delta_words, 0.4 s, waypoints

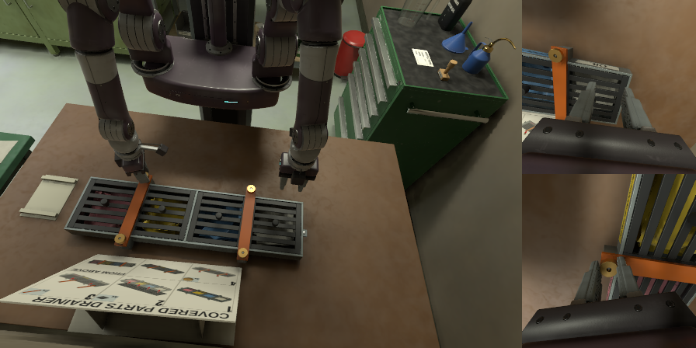R -314 739 439, 0 100 0, 25 0 -97, 27. L 142 656 376, 0 100 0, 100 0 -8, 42. Base. Camera 812, 7 85 53, 100 -8 0

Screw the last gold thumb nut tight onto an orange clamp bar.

R right 0 cw 51 close 10 L right 0 B500500500
